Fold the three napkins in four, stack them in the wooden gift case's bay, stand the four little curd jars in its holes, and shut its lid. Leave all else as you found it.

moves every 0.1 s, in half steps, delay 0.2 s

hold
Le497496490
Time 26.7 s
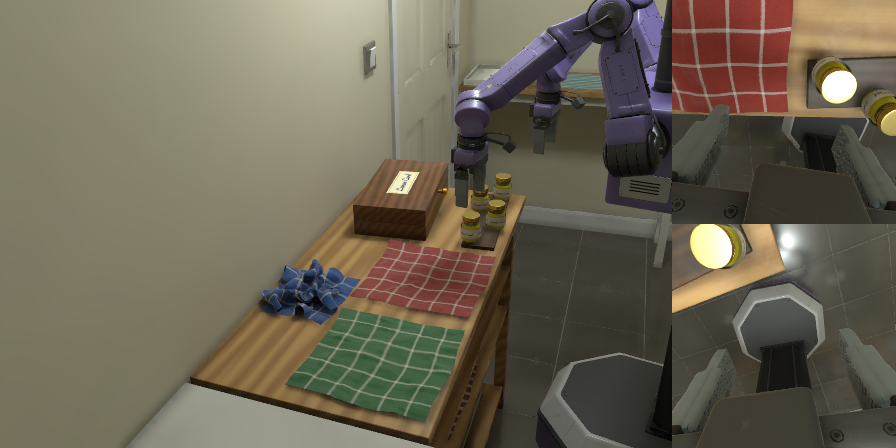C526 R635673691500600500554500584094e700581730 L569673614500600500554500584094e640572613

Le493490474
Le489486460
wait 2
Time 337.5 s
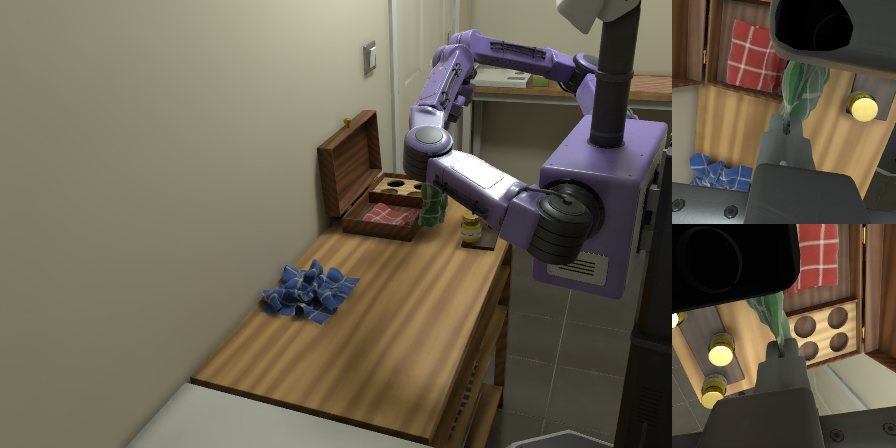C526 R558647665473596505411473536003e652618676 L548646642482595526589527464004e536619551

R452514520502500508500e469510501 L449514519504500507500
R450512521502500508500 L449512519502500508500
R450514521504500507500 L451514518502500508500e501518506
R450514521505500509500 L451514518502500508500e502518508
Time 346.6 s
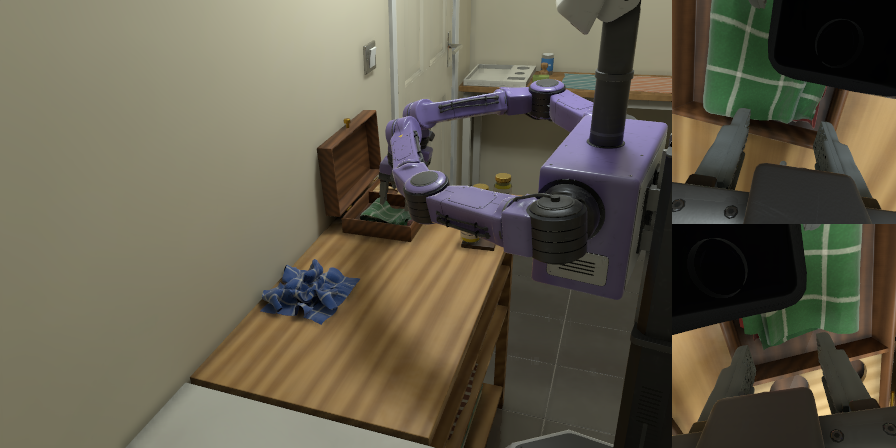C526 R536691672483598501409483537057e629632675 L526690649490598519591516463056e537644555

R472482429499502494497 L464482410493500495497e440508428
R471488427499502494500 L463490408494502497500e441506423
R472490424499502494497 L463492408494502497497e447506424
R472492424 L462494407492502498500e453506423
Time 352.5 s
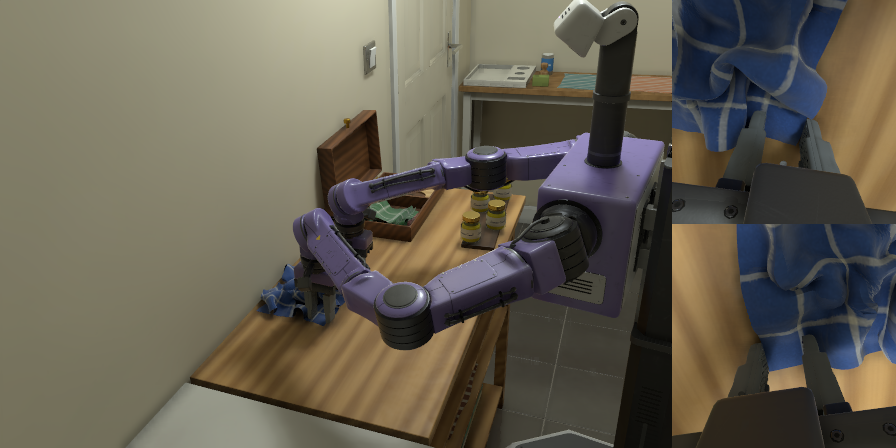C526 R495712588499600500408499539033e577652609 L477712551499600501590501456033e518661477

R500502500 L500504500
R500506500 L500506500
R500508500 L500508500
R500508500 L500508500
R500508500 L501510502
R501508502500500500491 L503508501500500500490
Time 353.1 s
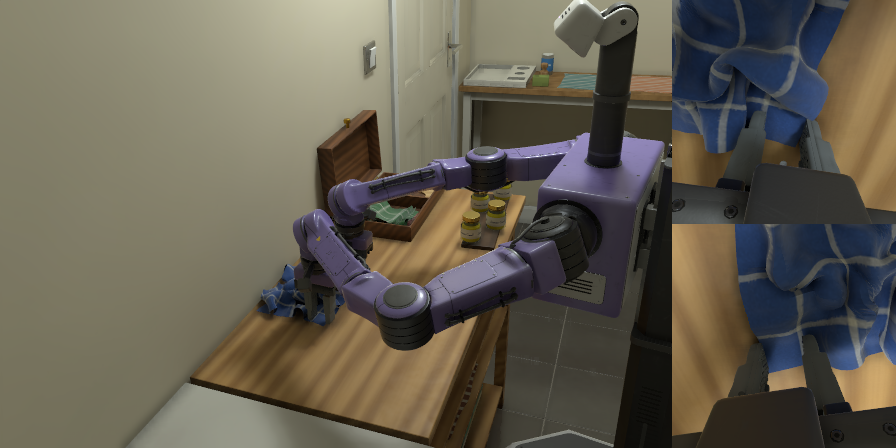C526 R495713588499600500408499539033e577652609 L477712551499600501590501456033e518661477

L502508499500500500490
L500508500
R498508501500500500503 L498508501500500500504
hold
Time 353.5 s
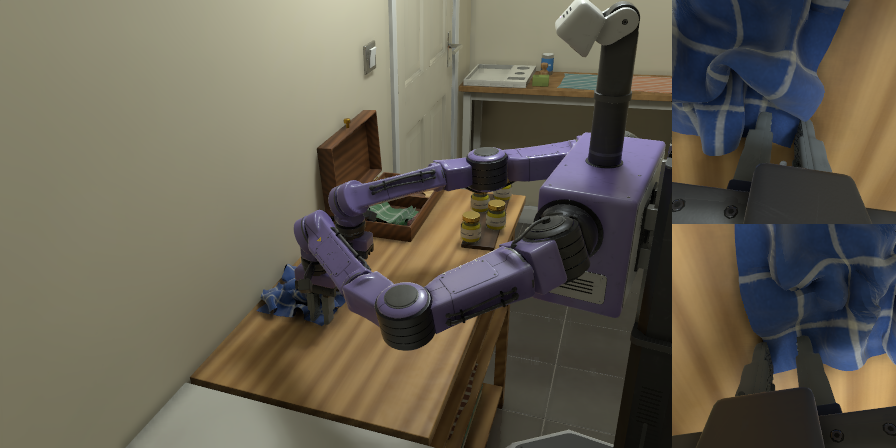C526 R496713588499600500408499539024e577652608 L478713551499600501590502456022e518662477

R498506501
R498506501500500500494 L500508500499500498494
hold
hold
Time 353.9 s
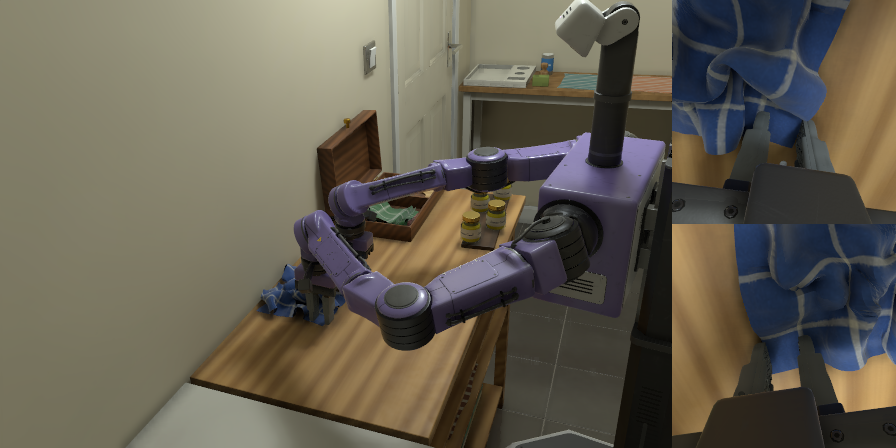C526 R495713588499600500408499539025e577652608 L478713551499600501590502456025e518662477

L498508501500500500500
R498508501500500500496 L498508501500500500496
hold
R497506502
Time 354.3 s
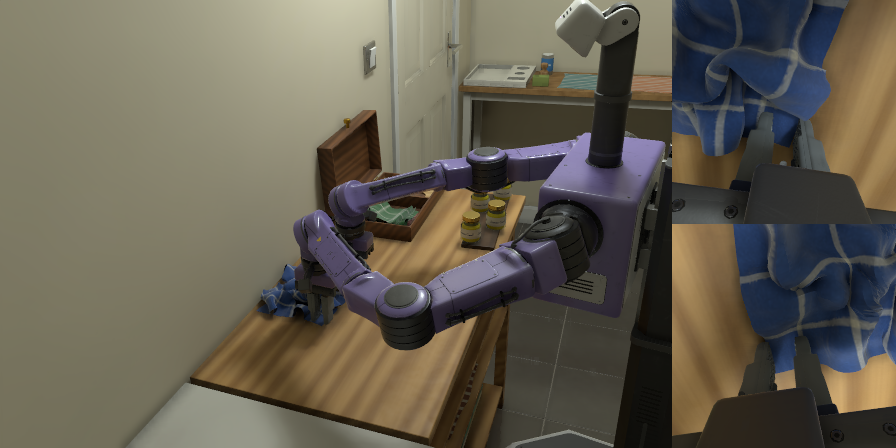C526 R496713588499600500408499539017e577652608 L478713551499600501590501456017e518662477

hold
R497508502500500500495 L498508501500500500494
hold
hold
R498506501
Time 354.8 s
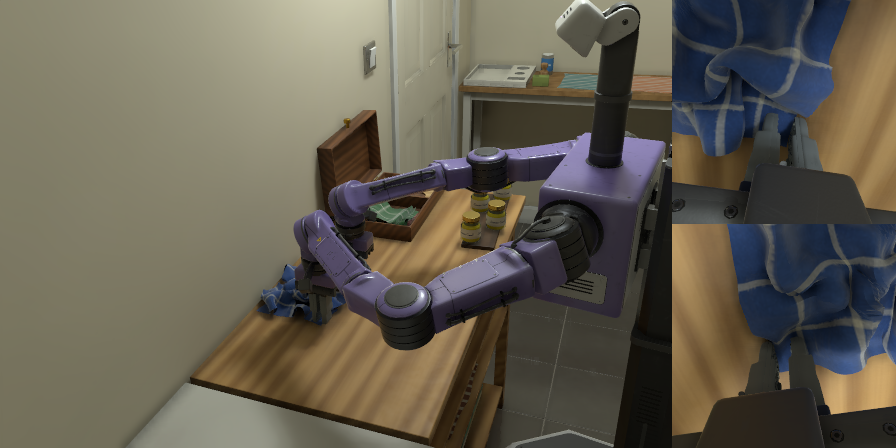C526 R495713588499600500408499539014e577652608 L478713551499600501590501456012e518662477

R498508501500500500495 L498506501500500500497
L498508501500500500505
L497508499500500500490
R498506501
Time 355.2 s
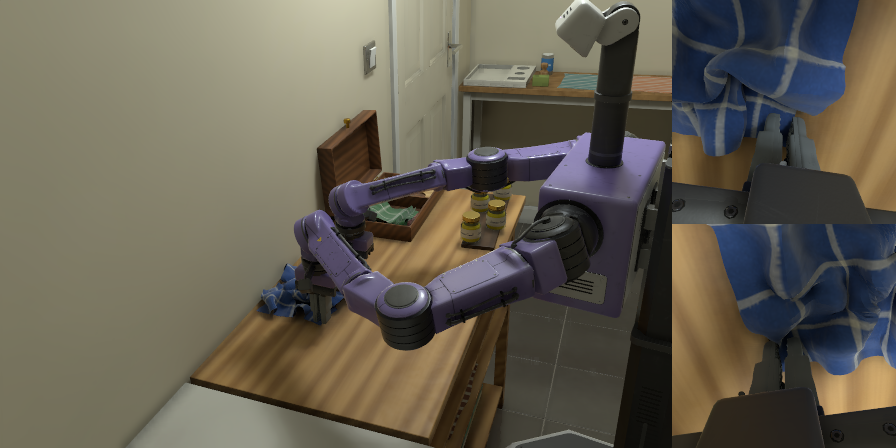C526 R496713588498600500408498539008e577652609 L478713551499600501590502456008e518662477

R498506501500500500497 L497508499500500500507
hold
R498508501500500500505 L500508500
hold
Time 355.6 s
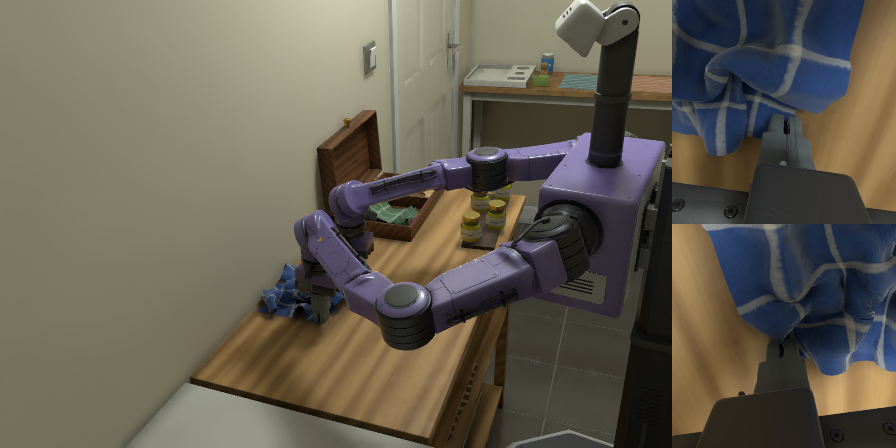C526 R496713588498600500408498539002e577652609 L478713551498600501590502456003e518662477

R498508501500500500495 L500508500499500498495
R498506501
hold
hold
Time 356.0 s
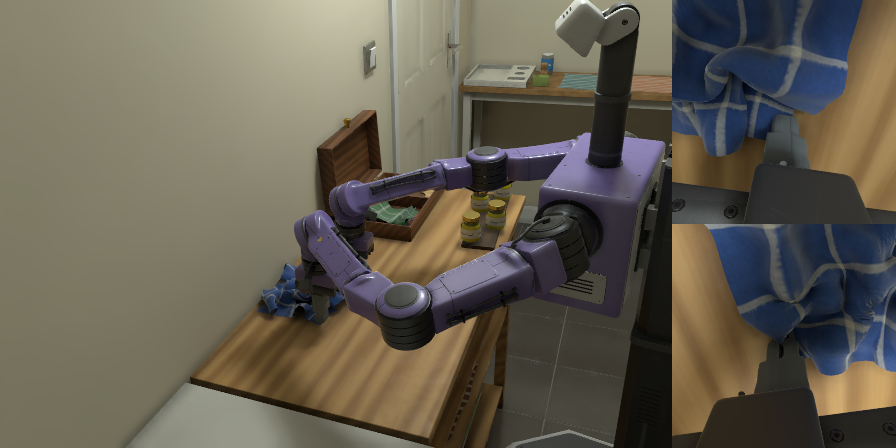C526 R496713588498600501408498539002e577652609 L478713551499600501590502456000e518662477

R498508501
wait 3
L497502499499500498510
L497500499499500498514
L496496500
L496494500499500498518
L496496500499502498500
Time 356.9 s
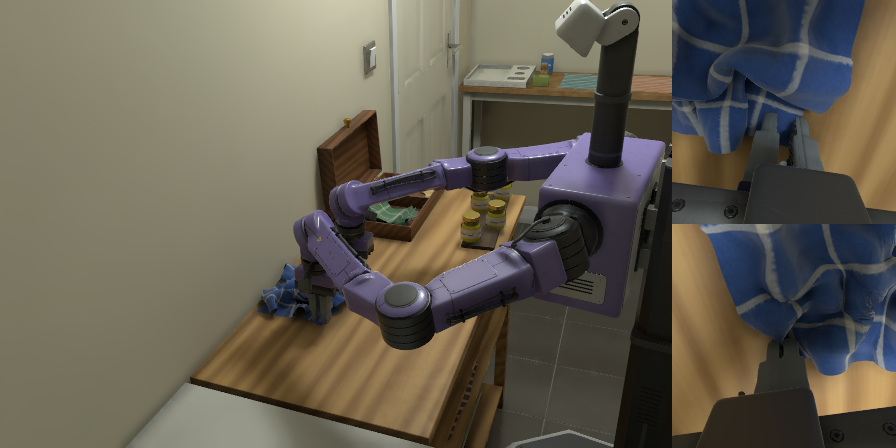C526 R495713588498600501408498539002e577652609 L478713551499600500590501456014e518661477

L496500500498502497500
hold
L497502502
hold
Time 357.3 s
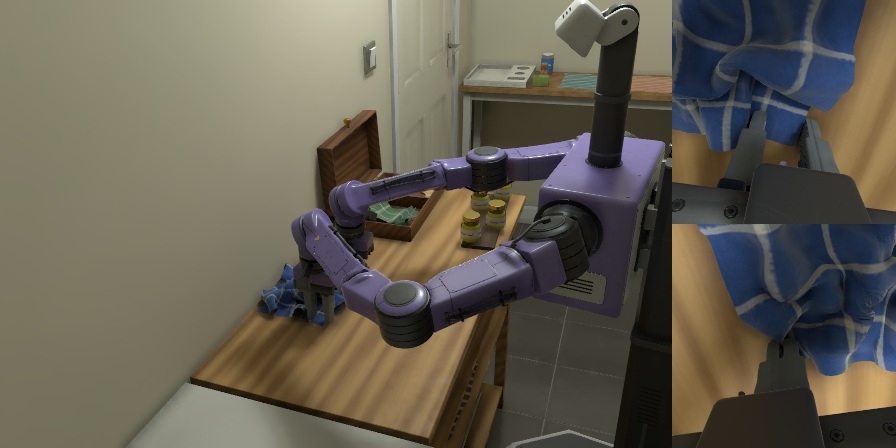C526 R496713588498600501408498539002e577652609 L477712551500600500589500455032e518661478

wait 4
L498502501
hold
L498504501
hold
hold
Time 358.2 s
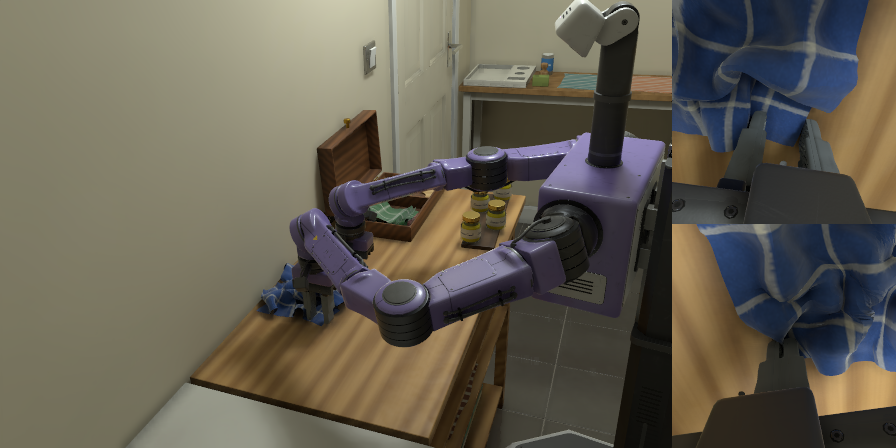C526 R495713588498600501408498539002e577652609 L477712551501600500589499455032e517661479

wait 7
L498504501
L498508501
L498510501
L498512501
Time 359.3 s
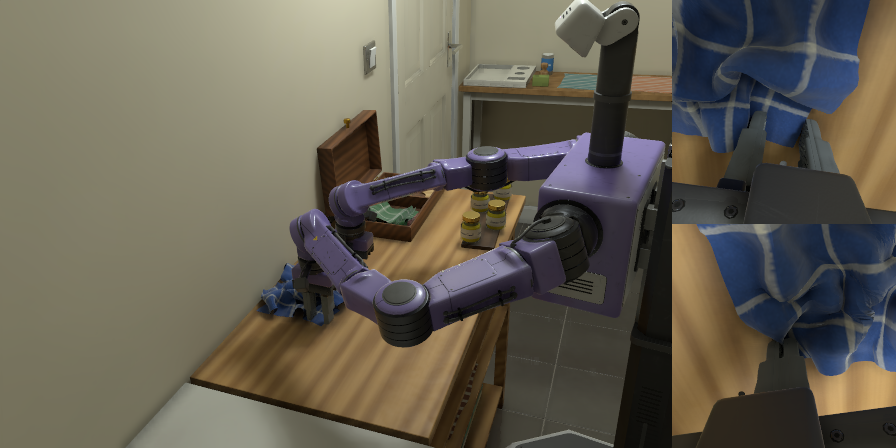C526 R496713588498600501408498539002e577652609 L477713551501600500589499455032e517661479

hold
hold
R498508501499500498500 L497510499
L499508498
hold
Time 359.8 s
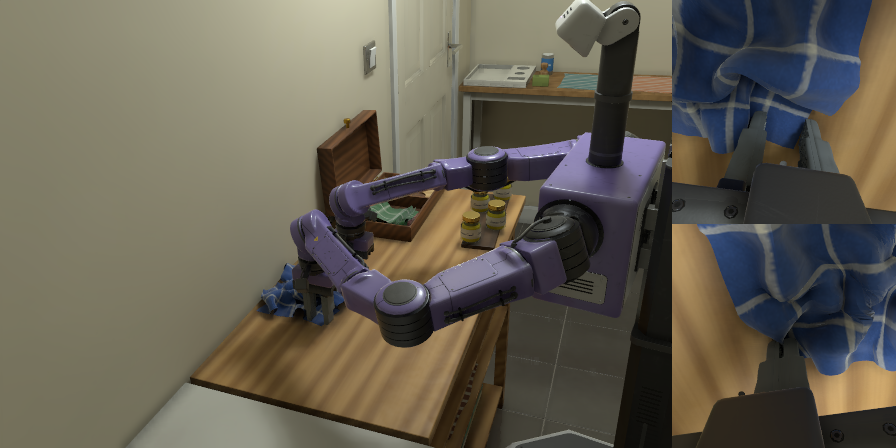C526 R496713588498600501408498539002e577652609 L477713551500600500589500455031e518661479

hold
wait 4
L498510501
L498510501499500498494
L497510499497500499500
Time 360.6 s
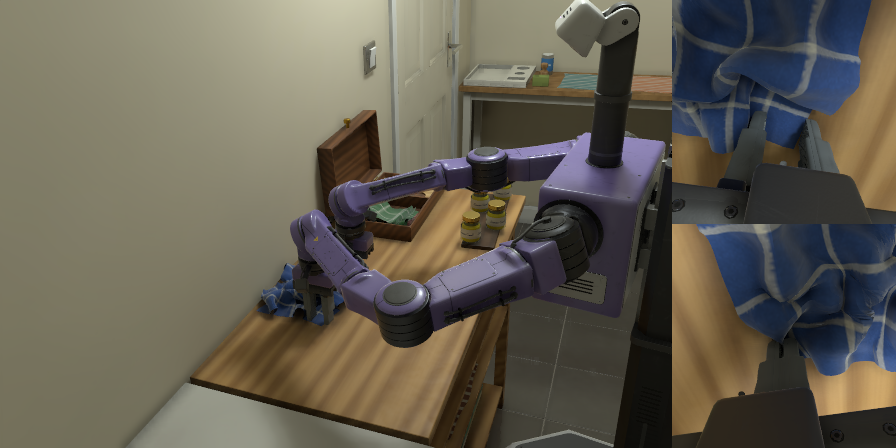C526 R496713588499600500408499539002e577652609 L477713551500600500589500455032e518661478

L499510498497500499495
hold
hold
hold
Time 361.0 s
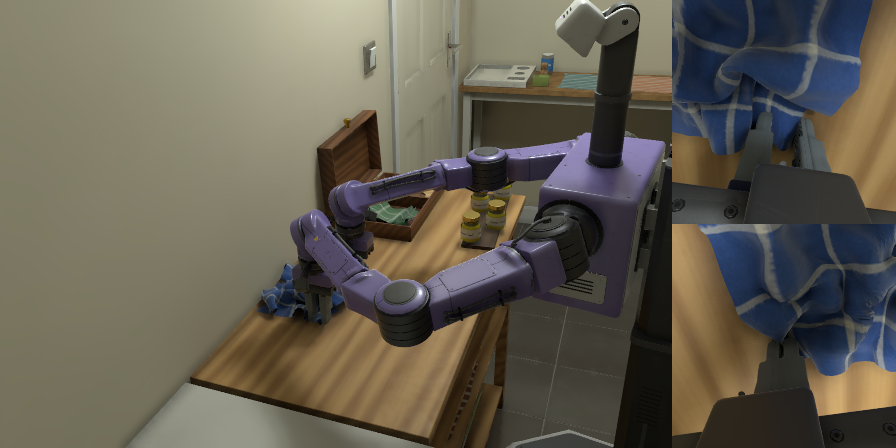C526 R496713588499600500408499539002e577652609 L477713551500600499589500455022e517661479

L499508498499500498495
hold
hold
L499510498
L499510498498500501494
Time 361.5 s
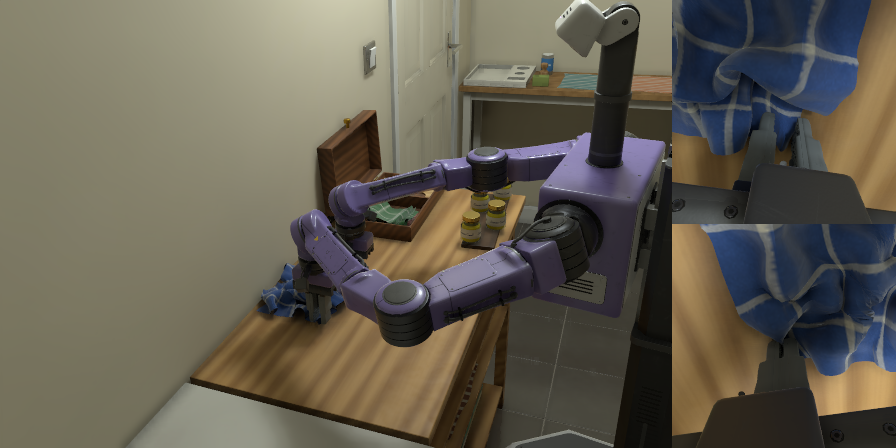C526 R496713588499600500408499539002e577652609 L477713551500600499589500455018e517661479

L501508497
hold
L500510500499500498500
L500510500499500498497
